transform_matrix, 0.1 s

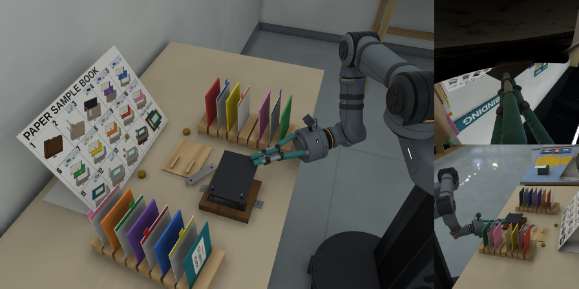R 497 30 79, 90 43 -8, -39 71 -58, 7. Base. Camera 514 709 832, 9 -69 -72, -99 -13 0
matrix: 0.193 -0.392 0.899 0.497 -0.553 0.713 0.430 0.030 -0.810 -0.581 -0.079 0.079; gripper: 0.007
base: 0.000 0.000 0.000

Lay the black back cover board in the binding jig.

matrix: 0.180 -0.403 0.897 0.497 -0.609 0.671 0.423 0.031 -0.773 -0.622 -0.124 0.072; gripper: 0.000
